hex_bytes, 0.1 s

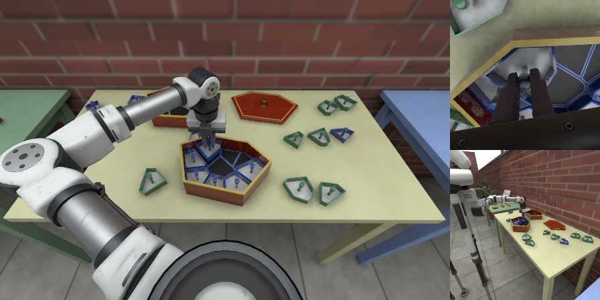R -53 502 452, 0 100 0, 100 0 -5, 14. Base. Head 0 50. Camera 583, 0 76 65, 100 0 0

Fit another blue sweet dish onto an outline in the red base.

7FB7EE840800800800FFF800800800800800
